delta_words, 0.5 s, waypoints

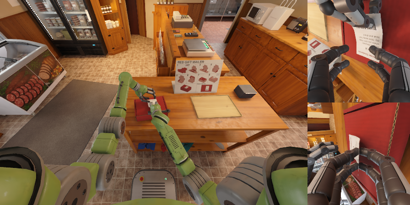R -1 624 452, -14 59 79, 10 80 -59, 0, tips 18 -4 146, 18 7 146, -18 5 146, -18 -6 146. L -21 608 524, 61 79 7, -78 61 -13, 40, tips 18 28 146, 18 -28 147, -18 -28 147, -18 29 146. Base. Head 0 52. Camera 1602, 0 79 62, 100 0 0

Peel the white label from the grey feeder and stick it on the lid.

R near 1 tipnear 1t500511495i500485493m500486493r500515492 L right 6 down 24 away 2 tipaway 0t500500500i500500500m500500500r500500500
